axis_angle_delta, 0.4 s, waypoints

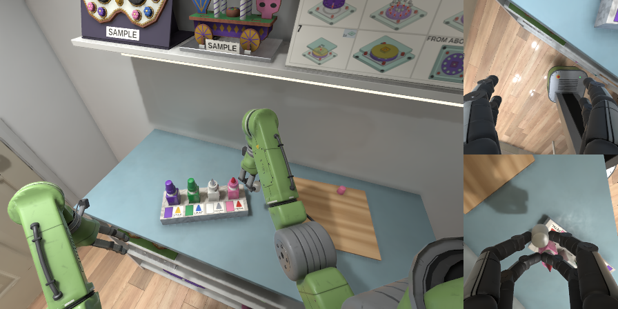R 526 -163 190, 1 0 -100, -58 82 -1, 21, tips 18 -19 146, 18 18 146, -18 6 142, -18 -6 142. L 395 334 150, 0 0 -100, 0 -100 0, 126, tips 18 74 147, 18 -74 147, -18 -74 147, -18 74 147. Base. Head -10 45. Camera 113 -14 759, 70 -12 -71, -17 -99 0

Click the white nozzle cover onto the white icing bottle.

right position: 6.3 15.0 2.2; rotation: 0.00 0.00 1.00 21.0; gripper: 0.7; thumb: 0.0 1.0 -0.4; index: 0.0 -1.6 -0.6; middle: 0.0 -0.4 -0.2; ring: 0.0 0.4 -0.2
left position: 0.0 0.1 0.0; rotation: -0.65 -0.76 0.06 0.1
base: 0.0 0.0 0.0
